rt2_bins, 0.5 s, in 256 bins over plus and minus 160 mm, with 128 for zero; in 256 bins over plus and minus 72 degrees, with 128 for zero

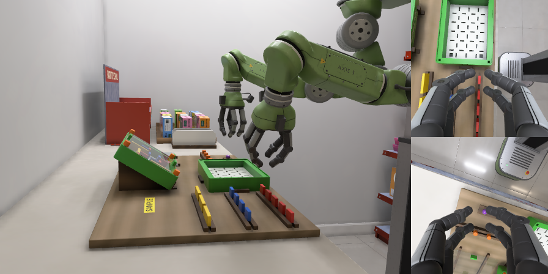R 461 -335 114, 0 0 -100, -34 94 0, 23, tips 18 -20 147, 18 19 146, -18 19 147, -18 -19 147. L 485 103 114, 1 -42 -91, -100 -1 0, 15, tips 18 16 146, 18 -15 146, -18 -15 147, -18 16 147. Base. Camera 749 858 277, -16 -98 -15, -99 16 2

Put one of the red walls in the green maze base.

0 127 128 128 128 128 128 208 128 128 128 128 128 128 128 128 128 128 128 128 127 128 119 128 128 128 225 128 128 128 128 128 128 128 128 128 128 128 128 128 128 128
